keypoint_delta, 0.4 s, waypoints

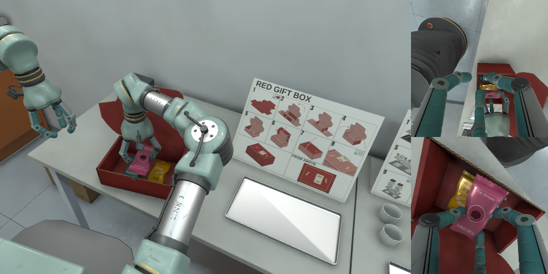R -170 641 611, 0 100 0, -97 0 23, 55, tips 0 -38 147, 29 18 146, -30 19 146. L -378 530 593, 20 98 -5, -31 12 95, 34, tips 0 25 147, 22 -12 147, -22 -13 147. Base. Camera 746, 4 67 74, 100 -6 0

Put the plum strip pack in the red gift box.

R501559506496500501504500499t500503500i501499500m500498500 L500500501499501503502500495t500500500i500500500m500500500 B500500500
